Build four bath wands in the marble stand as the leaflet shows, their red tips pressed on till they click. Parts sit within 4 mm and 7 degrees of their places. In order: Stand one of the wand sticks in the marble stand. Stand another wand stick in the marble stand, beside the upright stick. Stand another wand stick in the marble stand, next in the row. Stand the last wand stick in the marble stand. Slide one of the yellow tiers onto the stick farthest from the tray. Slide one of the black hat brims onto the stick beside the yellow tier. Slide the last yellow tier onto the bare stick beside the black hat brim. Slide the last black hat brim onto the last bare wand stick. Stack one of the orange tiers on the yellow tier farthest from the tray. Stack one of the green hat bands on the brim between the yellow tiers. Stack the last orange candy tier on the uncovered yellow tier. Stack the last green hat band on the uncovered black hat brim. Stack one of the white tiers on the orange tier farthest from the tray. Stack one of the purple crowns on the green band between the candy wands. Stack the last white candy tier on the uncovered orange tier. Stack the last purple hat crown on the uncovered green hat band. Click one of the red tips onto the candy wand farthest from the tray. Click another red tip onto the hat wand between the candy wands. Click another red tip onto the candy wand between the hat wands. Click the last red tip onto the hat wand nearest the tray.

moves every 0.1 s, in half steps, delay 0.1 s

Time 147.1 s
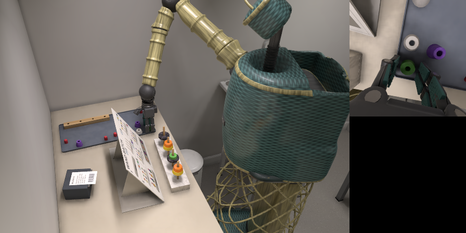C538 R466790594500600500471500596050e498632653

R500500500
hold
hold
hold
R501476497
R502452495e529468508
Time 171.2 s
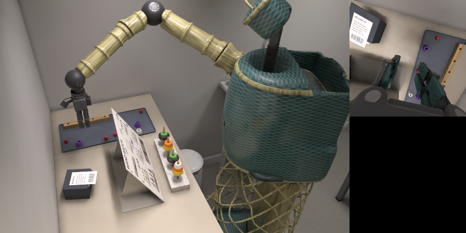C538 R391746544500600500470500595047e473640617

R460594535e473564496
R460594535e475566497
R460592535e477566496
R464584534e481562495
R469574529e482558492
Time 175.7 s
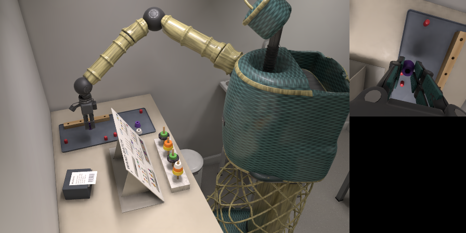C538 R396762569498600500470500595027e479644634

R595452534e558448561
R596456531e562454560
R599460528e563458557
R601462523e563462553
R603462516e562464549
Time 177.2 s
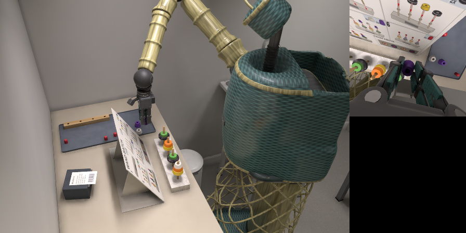C538 R470745550499600501470499595026e501613639

R566510410e465478415
R568510409e466482408
R568510411e467482404
R567510414e470484402
R561510420e476488406
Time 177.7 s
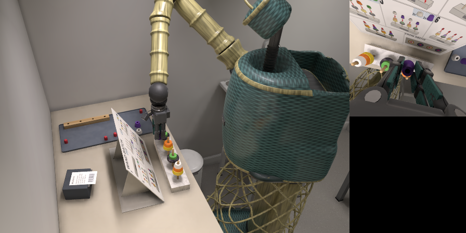C538 R488748526499600501470499595026e492607612

R553508432e483492419
R539506451
R524504469
R511502485
hold
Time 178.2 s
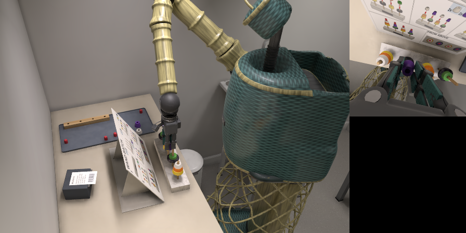C538 R497750514499600500470500595026e489605597

hold
R512502508
R522504513
R522508513
R514510509
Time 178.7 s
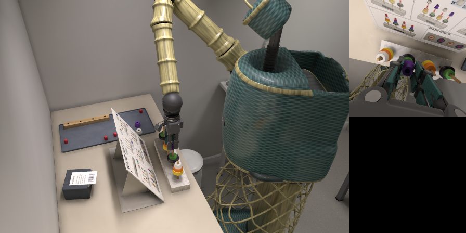C538 R501751517499600500470500595026e490604597

R506512504
R502514499e490512495
R502520499e486516492
R500526500e485514484
R500534500e482516475
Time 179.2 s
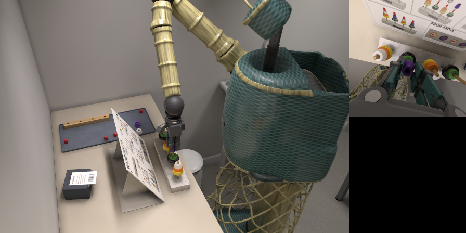C538 R502756517500600500470500595026e488607594

R499540498e479520469
R500534500e484516476
R502520499e490510485
R502508499e495504493
Re499500498
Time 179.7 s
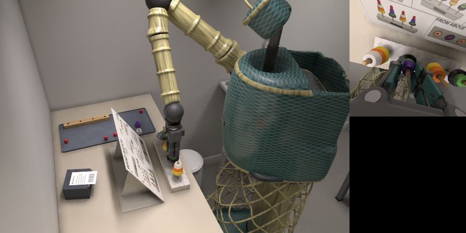C538 R502763517500600500470500595026e484610589

hold
hold
R500500500500500500521
hold
hold
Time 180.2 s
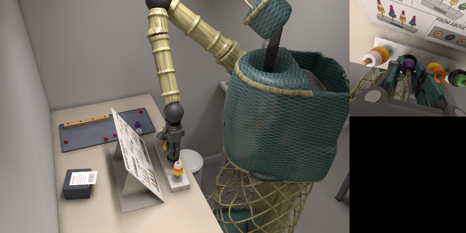C538 R502763517500600500470500595048e484610589

hold
R500496500
R500478500
R499456503500504500500
R491436514500514500500e536468559
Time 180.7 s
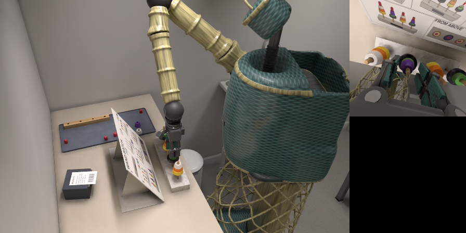C538 R501758517499600500471500596048e487607592

R477430530499526498500e544468584
R459446550499532498500e542478591
R447468563500534500500e537492589
R445486569502536499500e531502578
R447498568502536499503e524504566
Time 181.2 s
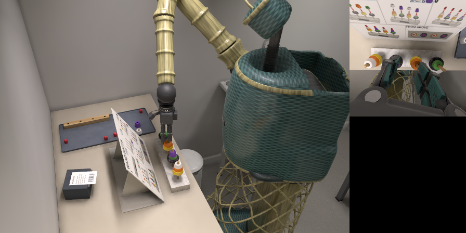C538 R491746531500600499500501600048e498603616

R450506565502536499500e518506553
R452512564501536502500e516508545
R454518563501536502500e513508538
R458522562502536499500e510510531
R461526560502536499500e506512528
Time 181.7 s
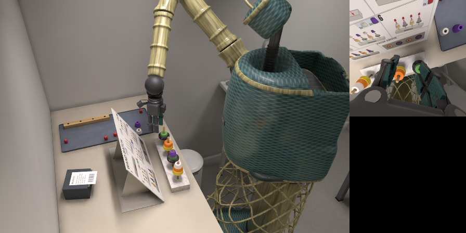C538 R478750549501600499534500594051e502605630

R464528561503536501500e506512526
R466532561501536502500e502512523
R470536561501536502500e501514519
R471538563503536501500e498516518
R470540561502534499500
